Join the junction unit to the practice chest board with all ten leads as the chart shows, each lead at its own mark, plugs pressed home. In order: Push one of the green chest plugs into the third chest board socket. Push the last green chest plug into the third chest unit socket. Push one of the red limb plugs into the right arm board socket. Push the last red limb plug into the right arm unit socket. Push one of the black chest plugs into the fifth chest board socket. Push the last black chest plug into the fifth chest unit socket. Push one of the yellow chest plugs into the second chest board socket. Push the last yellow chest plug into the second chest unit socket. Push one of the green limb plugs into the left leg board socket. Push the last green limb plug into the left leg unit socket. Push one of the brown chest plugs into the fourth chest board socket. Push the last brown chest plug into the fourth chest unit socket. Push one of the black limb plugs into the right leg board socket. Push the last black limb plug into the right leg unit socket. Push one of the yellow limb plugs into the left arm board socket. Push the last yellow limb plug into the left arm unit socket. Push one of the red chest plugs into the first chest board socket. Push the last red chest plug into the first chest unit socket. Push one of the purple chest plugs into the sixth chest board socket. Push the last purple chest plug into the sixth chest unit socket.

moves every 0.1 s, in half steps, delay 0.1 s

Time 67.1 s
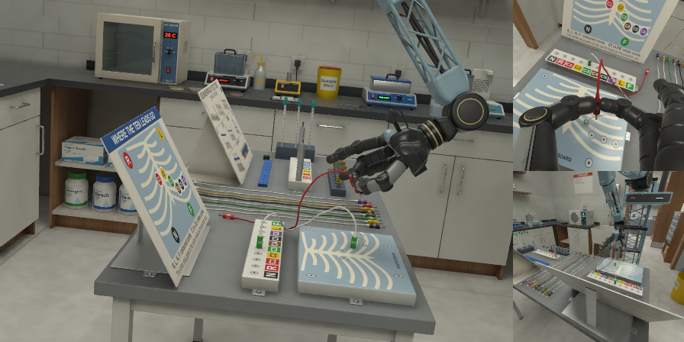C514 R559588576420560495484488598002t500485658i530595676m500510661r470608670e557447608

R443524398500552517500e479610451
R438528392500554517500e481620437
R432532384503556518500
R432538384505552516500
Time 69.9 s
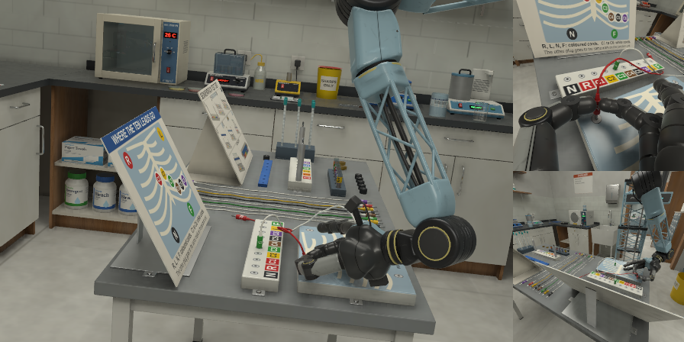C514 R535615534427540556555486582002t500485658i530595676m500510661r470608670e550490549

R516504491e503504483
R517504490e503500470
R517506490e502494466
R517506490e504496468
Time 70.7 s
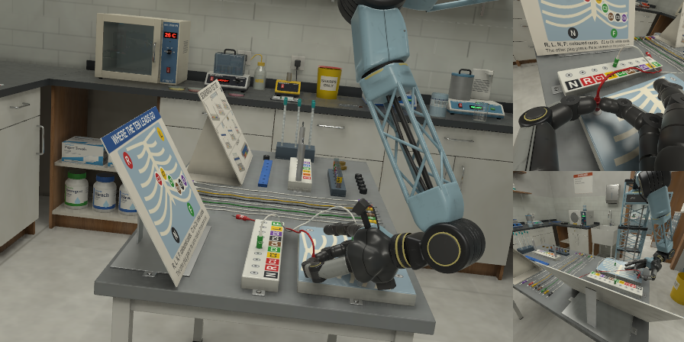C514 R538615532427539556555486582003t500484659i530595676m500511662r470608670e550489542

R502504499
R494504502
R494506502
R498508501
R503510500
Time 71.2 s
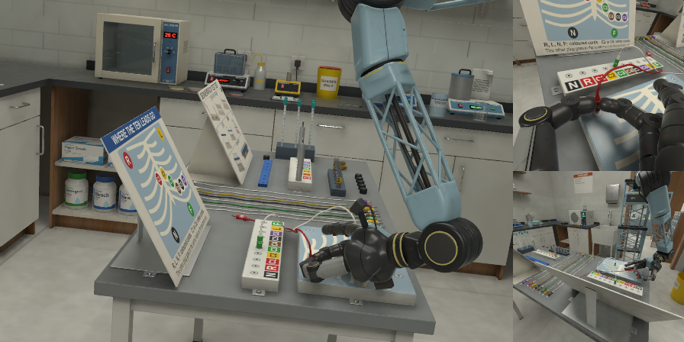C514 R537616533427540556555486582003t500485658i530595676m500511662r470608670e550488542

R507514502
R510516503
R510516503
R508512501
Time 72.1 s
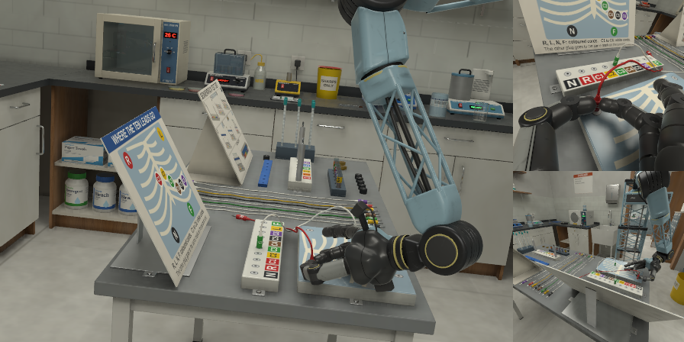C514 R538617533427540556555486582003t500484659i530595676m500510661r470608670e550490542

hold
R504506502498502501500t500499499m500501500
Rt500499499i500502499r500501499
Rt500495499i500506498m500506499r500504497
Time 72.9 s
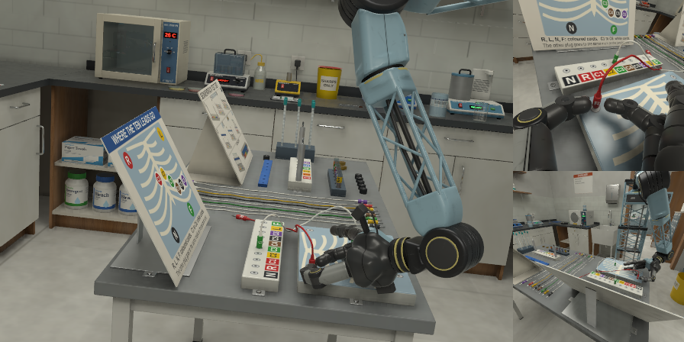C514 R539618533428540556555485582018t500478658i530613666m500519660r470614666e551491542

R500500500i500508493r500512488
Rt500501500i500504496r500504496
Rm500499500r500501499
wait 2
R498494501495500494500r500501499
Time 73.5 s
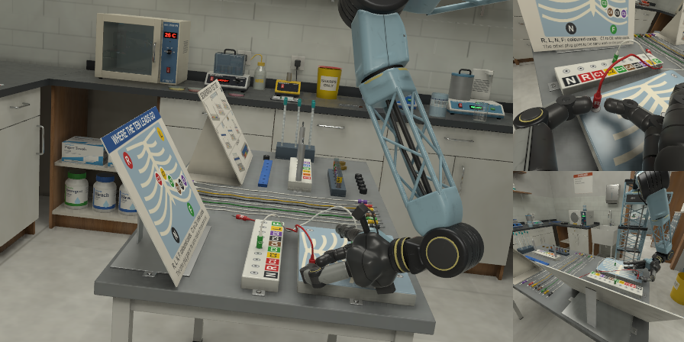C514 R539618533427540556555486582016t500479658i530620661m500518660r470624658e551491542

R497484502485502483500
R494472505480504475500
R495470506476506470500
R495476504480504475500r500502498
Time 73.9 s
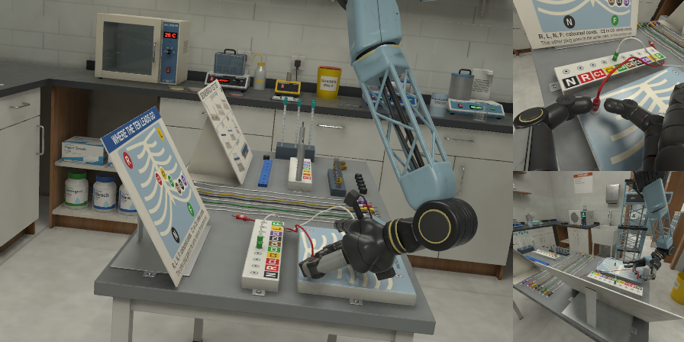C514 R538615534434553553556488582016t500479658i530620661m500518660r470623658e548483549

hold
R500498500
R500500497
hold
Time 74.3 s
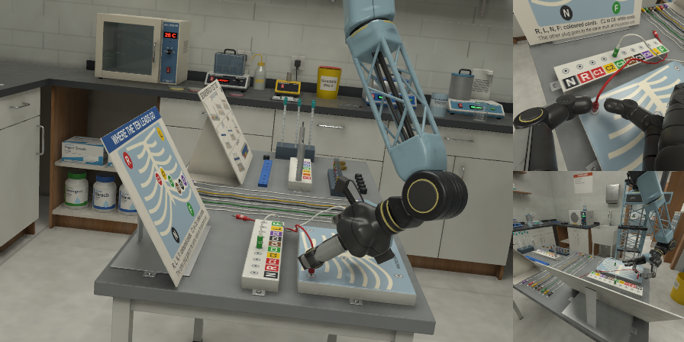C514 R538613534439562550556489582016t500479658i530620661m500518660r470623659e547474558

Rt500502500m500498500r500502498
Rt500505500m500495500
Rm500495500
Rt500505500m500495500
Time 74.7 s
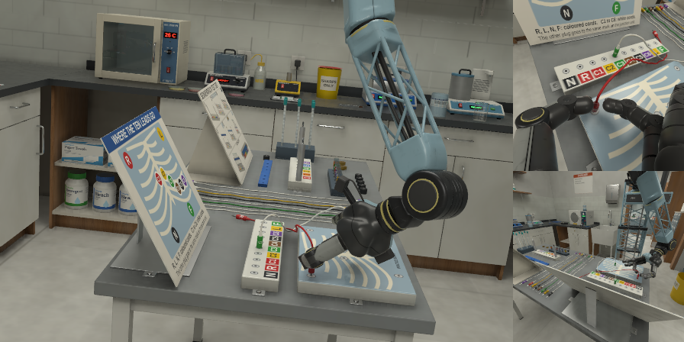C514 R538613534439562550556489582011t500481658i530620661m500515660r470622659e547474558

Rt500504500m500495500
Rt500504500m500495500
Rt500499500m500495500
Rt500503498i500504496m500494497r500502498
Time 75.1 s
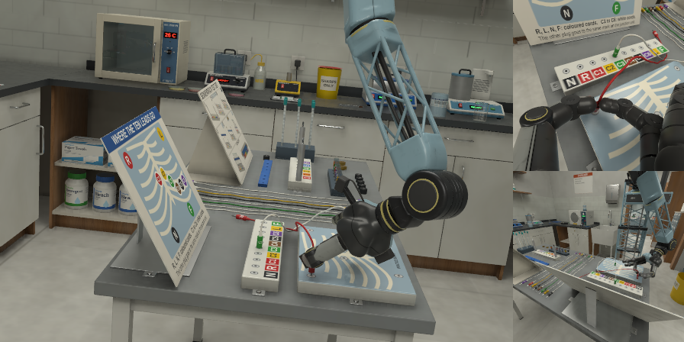C514 R538613534439562550556489582003t500485659i530620661m500511661r470622659e547474558

Ri500503497m500494496r500500499
R500506500t500505498i500502498r500499500
R500510500i500502498
R501514502r500502498
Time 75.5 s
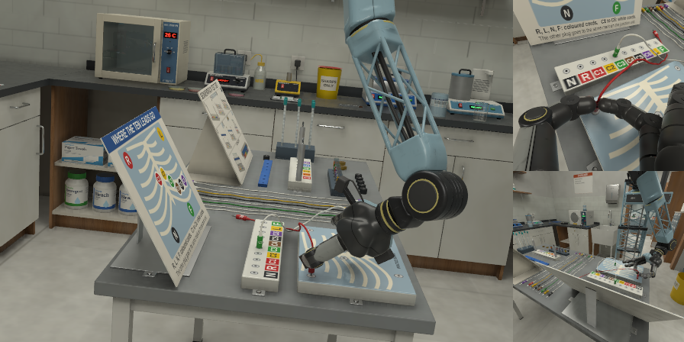C514 R538613534439562549556489582002t500484658i530618663m500510660r470617663e547474558

R500516503i500503498
R500516503t500505497i500503498m500493497r500504497
R498516504
R500516503t500506497i500499500m500492498r500503498
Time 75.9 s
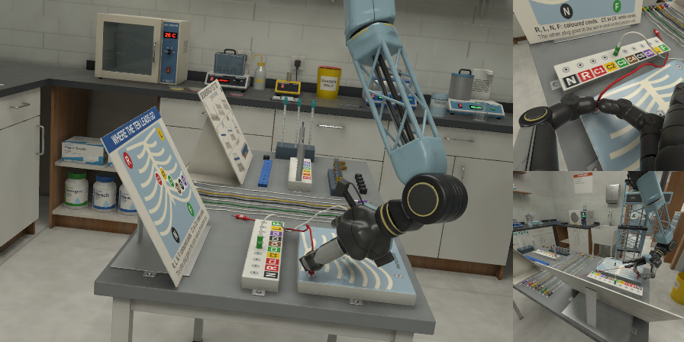C514 R538614533439562549556489582002t500484658i530619662m500510658r470617664e547476557

R501514502
R502512499t500508496m500491498r500499501
Ri500503498m500490497
R503508500
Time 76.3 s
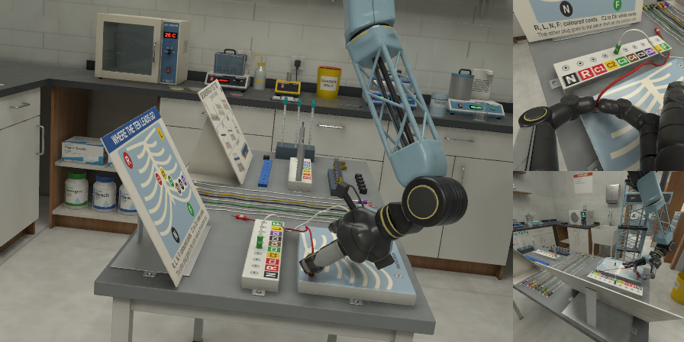C514 R538615533439562549556489582002t500484659i530613667m500509658r470619662e547476557

Rt500509494i500504497m500489495r500498501
hold
Rt500510494i500500499m500488495r500499501
Rt500511493i500499500m500487494r500495503
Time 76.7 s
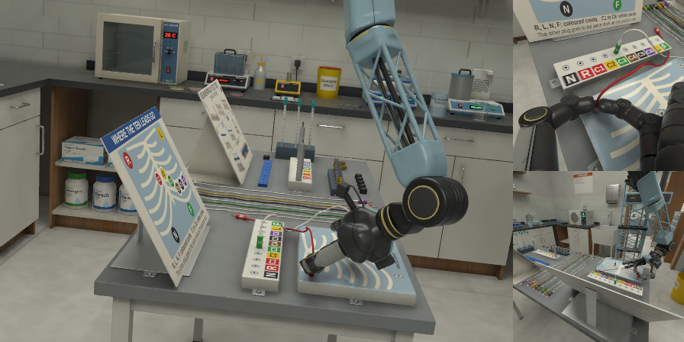C514 R538615533439562549556489582002t500484659i530616664m500509658r470616664e547477557

R501506502t500506497m500493497r500497502
R501502502t500499500i500503497m500499500r500500499
R500494500m500501500
R502482499t500499500r500503498
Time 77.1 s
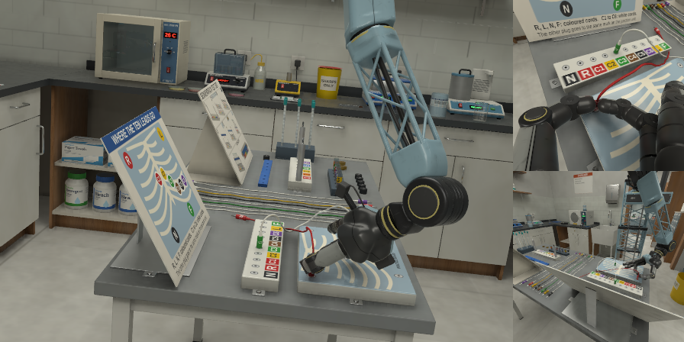C514 R538615533439562549556489582002t500483659i530610669m500509658r470614665e547476557

R508468494t500498500m500502500
R521460487t500497500i500507495m500504501r500503498
R533460478t500495499i500505496m500508501r500505496
R542468472t500497499i500511491m500507501r500506495
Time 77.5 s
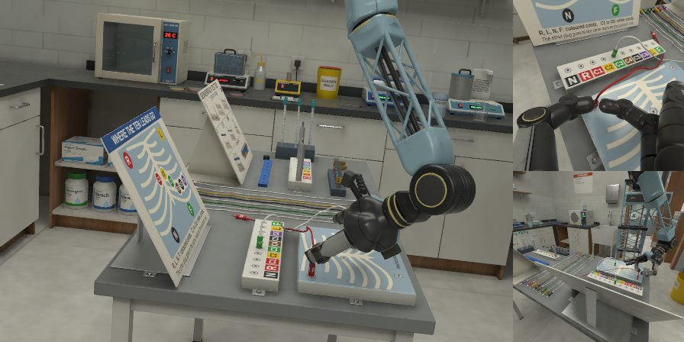C514 R541609532439562549555489582007t500481659i530613667m500512659r470617663e547472557

R540478473i500510492m500505501r500506495
R529488482
R516494491i500504496
R505498496i500502498r500501499
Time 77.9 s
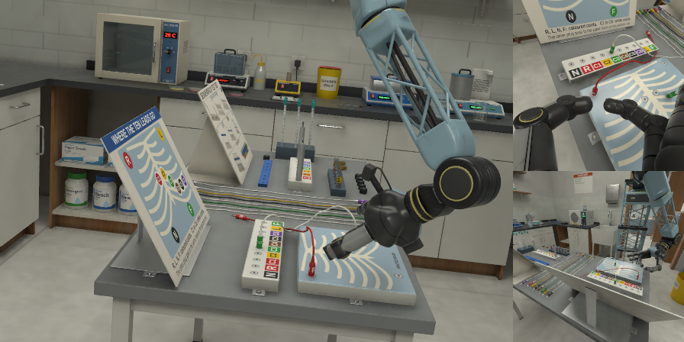C514 R548605527439562549556489582015t500479658i530623659m500518660r470624658e547471553

hold
hold
hold
R498496504498494497500t500497500m500504501
R495490511496488491500
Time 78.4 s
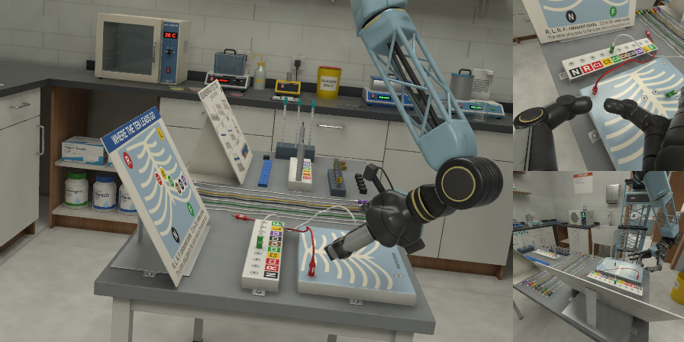C514 R548604527439562550556489582016t500479658i530624657m500518660r470624657e547471552

R489478523492478486500t500497500m500504500
R485470531490466480500
R479464540488456474500
R477460547489450468500
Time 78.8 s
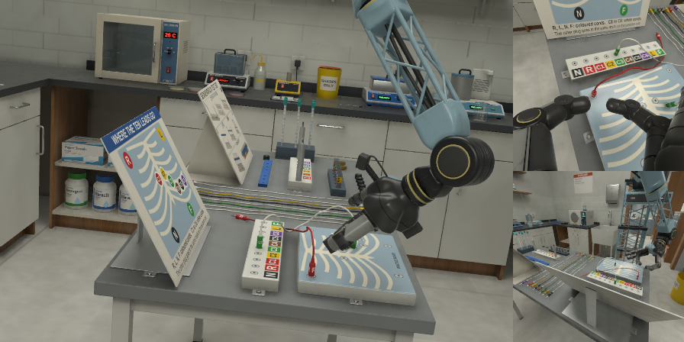C514 R546601530439569538542488590023t500476658i530625657m500522660r470624657e546460561

R475460553492444466500
R471464556496440468500
R471470558499438468500
R466476562503434470500
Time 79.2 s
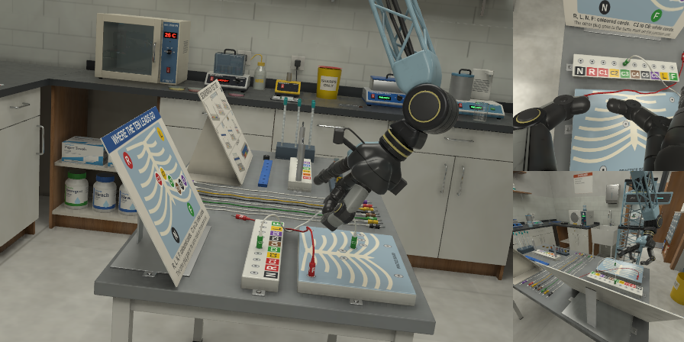C514 R541594539446583513504487599024t500475658i530625657m500522660r470624657e551435579

R463484569506428471500
R458490575508422474500
R452494584512414476500
R450498591515408479500
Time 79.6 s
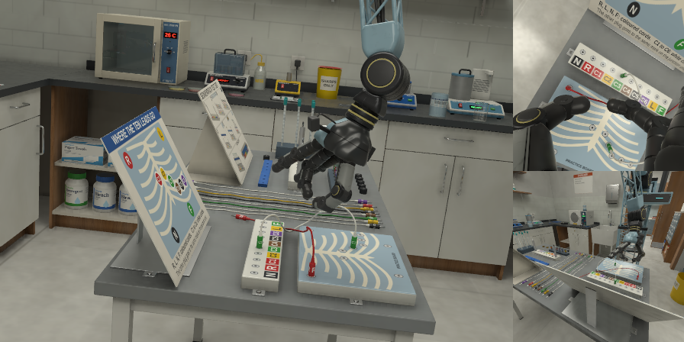C514 R535591551462592494455487589024t500475658i530625657m500523660r470624657e559416589

R446498596517404483500
R448500598519404486500
R444498600520404490500
R446498599521404495500
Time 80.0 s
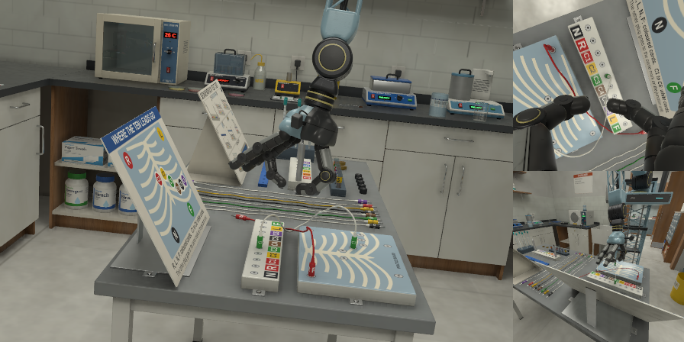C514 R525591569481597485409488541024t500475658i530625657m500523660r470624657e563411596

R446498602519404499500
R445500602517404503500
R442500604514404505500
R444500603512406506500
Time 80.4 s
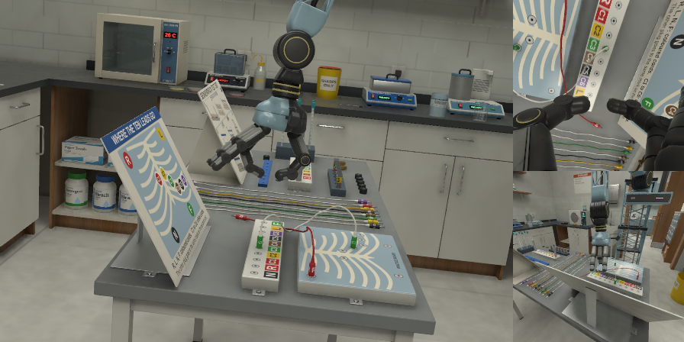C514 R514591589492599489404489472024t500475658i530625657m500523660r470624657e566416610

R447500601508412507500
R450500594505418506500
R451508593502426506500
R450516588501430504500
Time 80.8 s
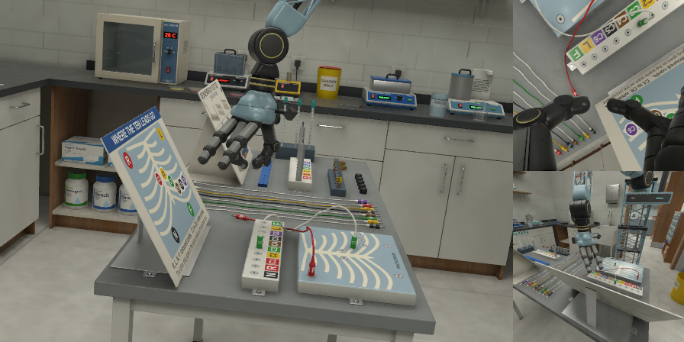C514 R504591609495599490440489421024t500475658i530625657m500523660r470624657e574428630

R457528581500440503500
R464532566501454502500
R475532548501468502500
R483524527501480502500
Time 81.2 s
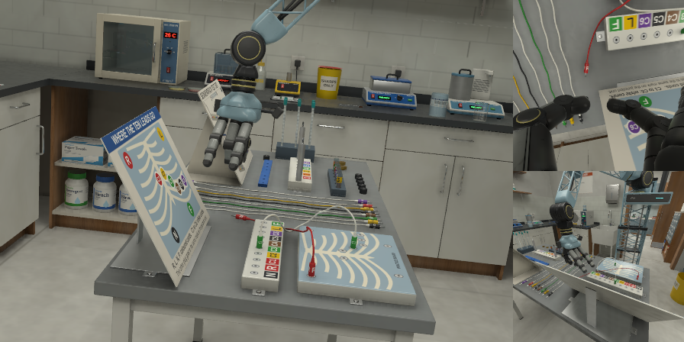C514 R495596626499599488479488403024t500475658i530625657m500523660r470624657e579446642

R492514516501490502500
hold
hold
hold
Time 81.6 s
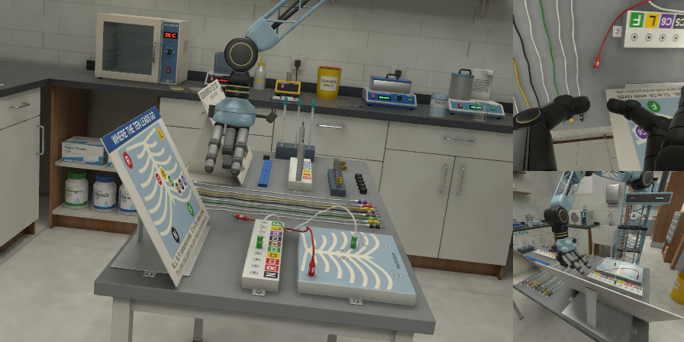C514 R493599630500599488489488401024t500475658i530625657m500523660r470624657e579452643

hold
hold
R499500498
hold
hold
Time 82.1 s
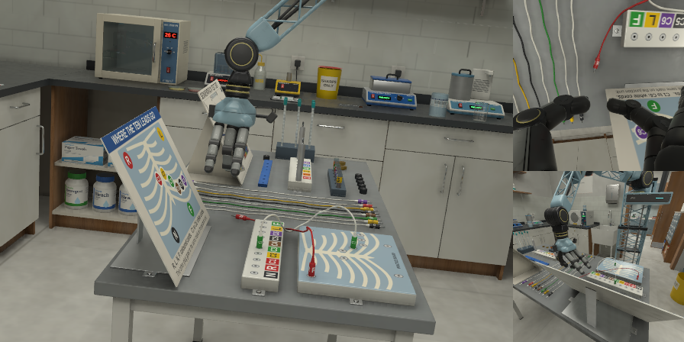C514 R493599630499599488489488401024t500475658i530625657m500523660r470624657e579452643

hold
R505506496500504500500
R514518495500508500500
R527538490500516500500
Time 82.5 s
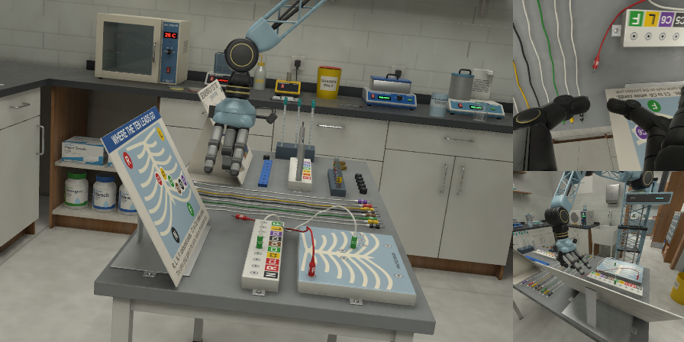C514 R493600629499599488487488402024t500475658i530625657m500523660r470624657e579452643

R538554487500522500500
R547574483500528500500
R550586483500528500500e497534500
R538586487500520500500e496546498
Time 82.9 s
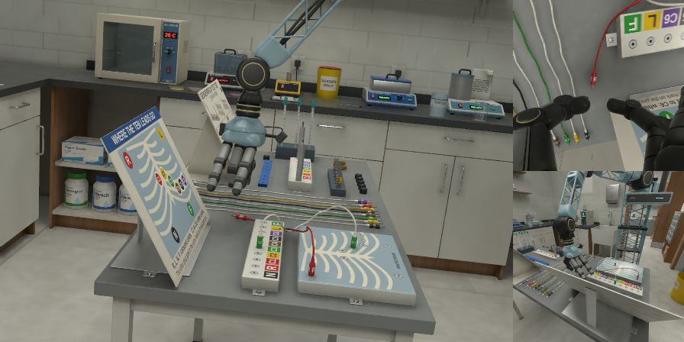C514 R501612626497599489471488405024t500475658i530625657m500523660r470624657e578454642

R521574495500512500500e492546493
R509554499
R503538498
R498522501
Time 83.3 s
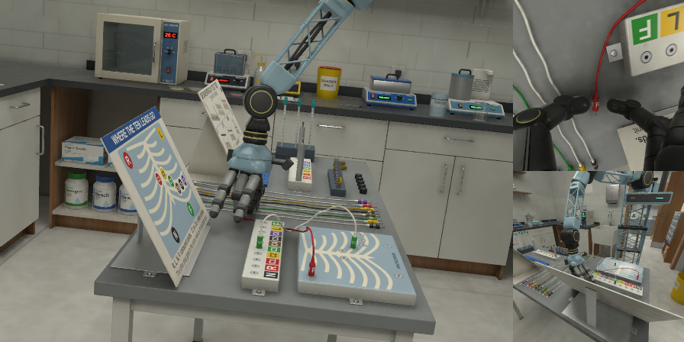C514 R505626625497599488464488408024t500475658i530625657m500523660r470624657e577463641

R500516500
R502510499
hold
hold
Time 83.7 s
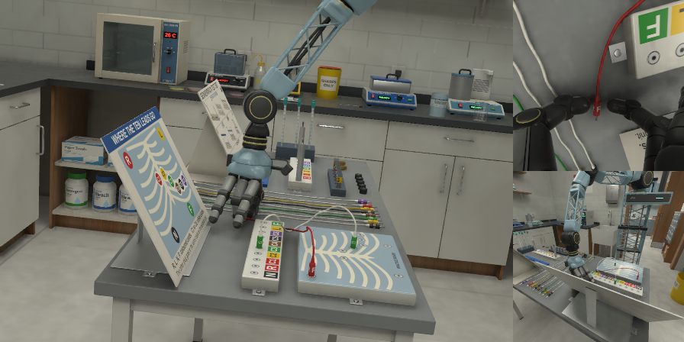C514 R505629625497599489464488407023t500476658i530625657m500523660r470624657e576466640

Rt500505500m500497500
Rt500506500m500495500
hold
Rm500495500
Rt500502500m500495500
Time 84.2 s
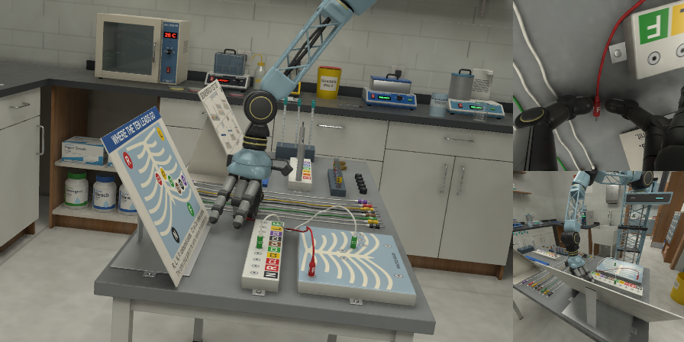C514 R505629625497599489464488407015t500481657i530625657m500519660r470624657e576466640

Rt500502500m500495500
Rt500503500m500495500
Rt500503500m500495500
Rt500499500m500499500
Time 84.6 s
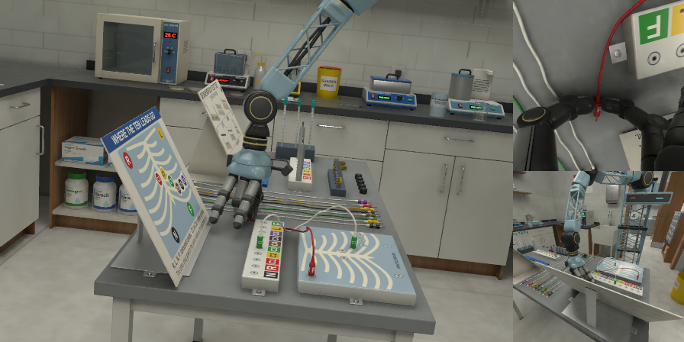C514 R505629625497599489464488407007t500483657i530625657m500513660r470624657e576466640

Rt500501499i500498502m500496497r500498502
R500500500i500496504r500496504
R500494500t500503499i500495505m500495498r500495504
R500486500i500497503
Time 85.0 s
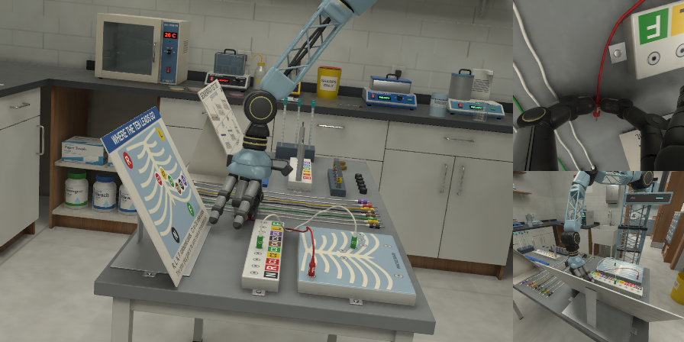C514 R505629625497599489464488407005t500483657i530623658m500512659r470623658e576466640

R500476500t500503499
R500464500t500504498m500495498r500498502
R500450500t500505498m500494497r500497503
R500446500i500499500m500493497r500496503
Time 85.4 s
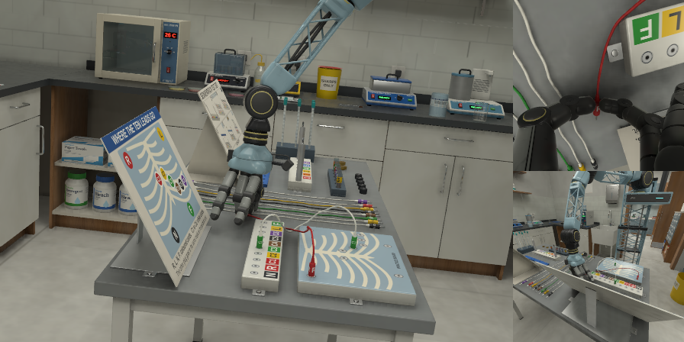C514 R505625625497599489464488407004t500484658i530619662m500511660r470619662e576462641

R500454500t500506497m500492496r500498502
R500470500m500491496r500499501
Rt500507497i500502498m500490495r500498501
R499496498t500507496m500489494r500501499
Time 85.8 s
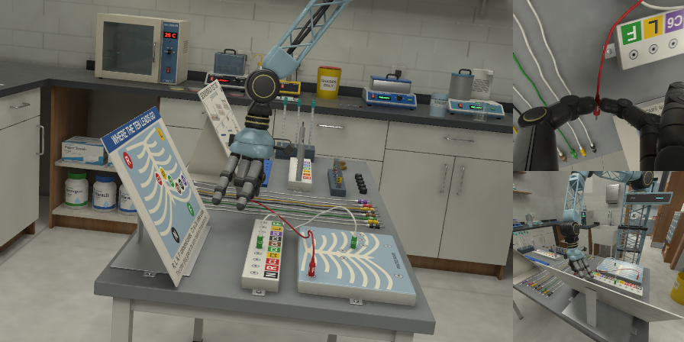C514 R505615625496599489464488407004t500484658i530614666m500511660r470617664e577454641

hold
Rt500509495i500504497m500488493r500504497
hold
R502498499i500504497m500486492
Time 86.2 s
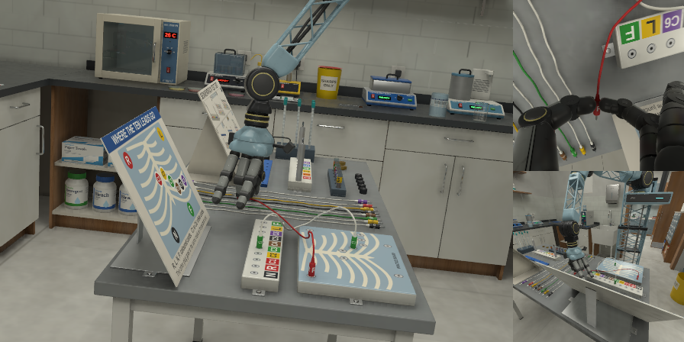C514 R505615625497599489464488407003t500484658i530612667m500511660r470614666e577453641

R502492493499502498500
R503482488498504494500t500510494i500501499m500485491r500501499
R506464474497508490500
R509448459495514484500t500511493m500483490e496468491
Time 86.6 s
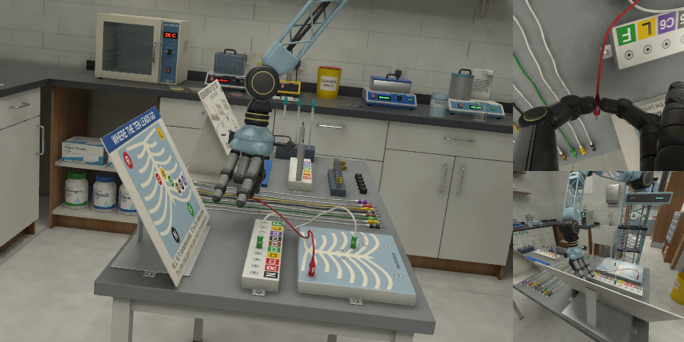C514 R505613624498599488463488408003t500484658i530614666m500511660r470614666e577452641

R513432433490520475500t500512493i500502498r500501499e491466484
R519430414486526468500m500482489e486472478
R521448390480532463500e477498472
R527474371477536458500t500513492i500504497m500480488r500503498e477528475
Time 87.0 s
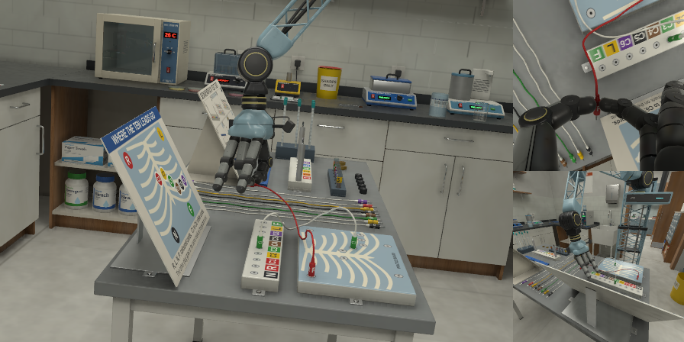C514 R508601612511598482449490414003t500484658i530609669m500511661r470610669e576445638

R531496359472536458500e479554481
R528502358470536462500t500514491i500504497m500479486r500502498e485564489
R519504357467536465500
R509502357465538466500t500515490i500503498m500478485
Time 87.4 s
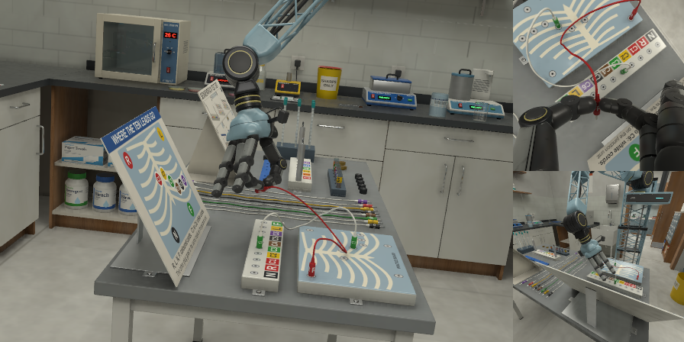C514 R514598585528588462428493431003t500484659i530609670m500511661r470612668e571452634

R501504356462538468500i500502498m500477485r500495503
R498506358460540472500m500477484r500493504
R497510364461536477500t500516489i500501499m500476483r500492505e515602507
R494514376467532482500r500494504
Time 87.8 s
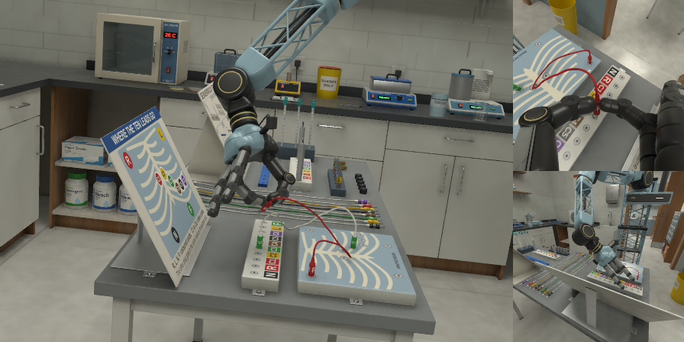C514 R515598556532569435412497453003t500484659i530607671m500511661r470608670e569468631

R493526399473524487500t500517488i500504497m500475482r500494503
R493534423480518493500
R497532452488512497500t500518488i500503498m500474481
R499522471493508498500t500518487m500473480r500496501
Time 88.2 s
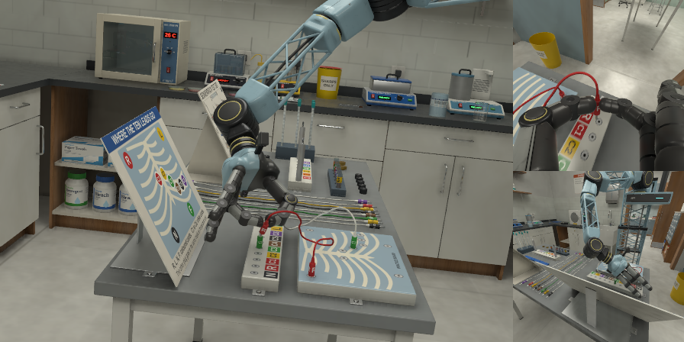C514 R514602535526553419405500469003t500484659i530605672m500511661r470600674e570485629

R498510487
R499506496498502501500
R500500500i500503498r500499501
hold
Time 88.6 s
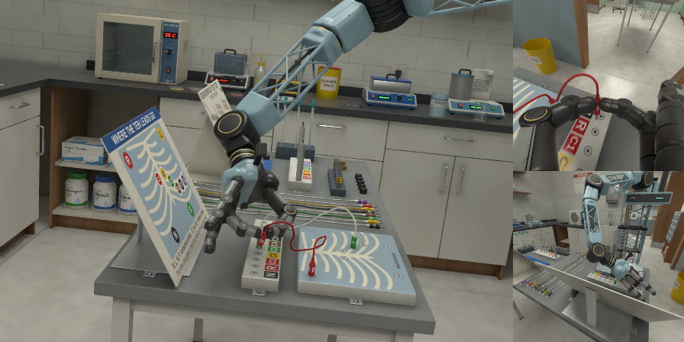C514 R513605531524550417404500472003t500484659i530605672m500511661r470596675e571490628

hold
hold
R499516506
R495532511
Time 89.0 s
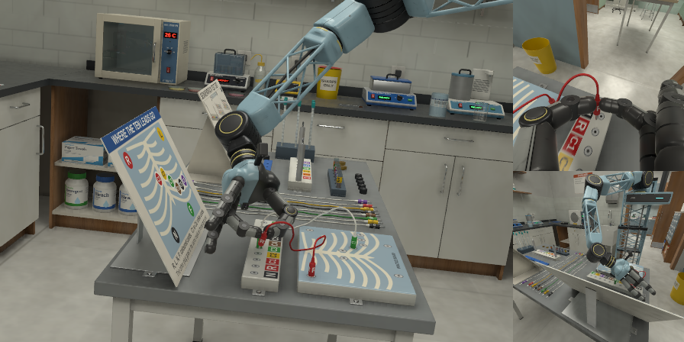C514 R513605531524550417404499472003t500484659i530605672m500511661r470595676e571490629

R497544512
R497542510
R501532504
R500522500
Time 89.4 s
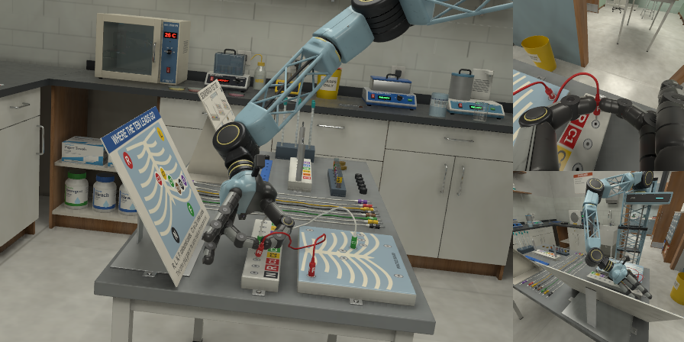C514 R513612533524550417404499472003t500484659i530605672m500511661r470595676e571496626

R499514498
R500512500
R500510503
R500508503
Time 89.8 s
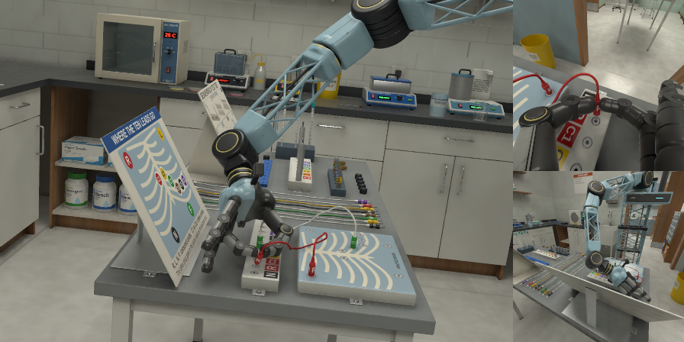C514 R512616533524550417404499472003t500484659i530605672m500511661r470595676e571499624

R498506507
R495504514
R494502519e495494496
R494500519e494490495
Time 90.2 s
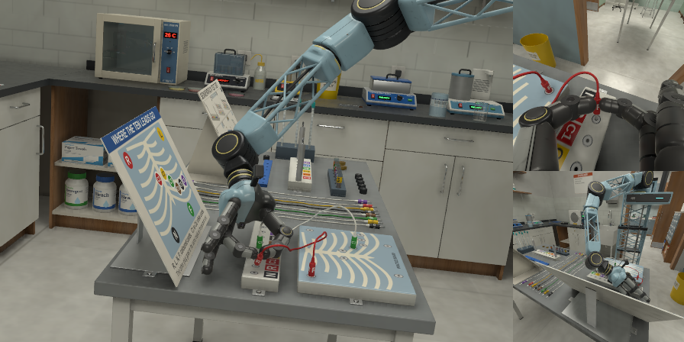C514 R512616533524550417404499472003t500484659i530605672m500511661r470595676e571499624

R495500516e495490496
R496502515
R495502516
R495502514
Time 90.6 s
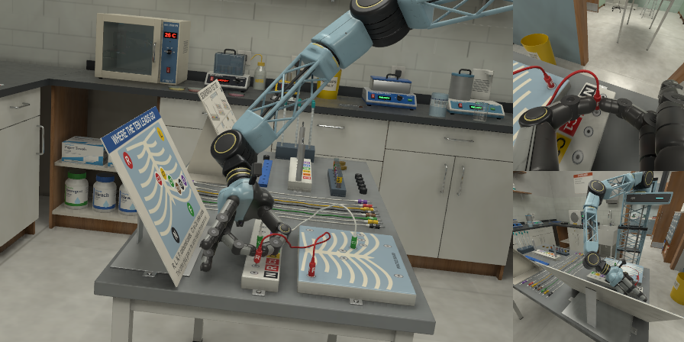C514 R512616537524550417404499472003t500484659i530605672m500511661r470595676e570498624

R497502510
Rt500519488m500472480r500499500
hold
R498500501
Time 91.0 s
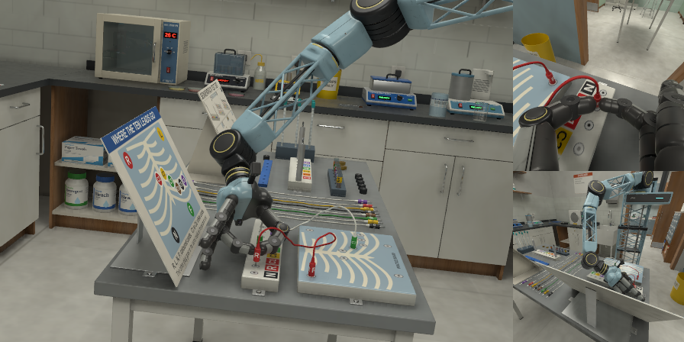C514 R511616538524550417404499472003t500484659i530605672m500511661r470595676e571498624

hold
hold
hold
R500502500
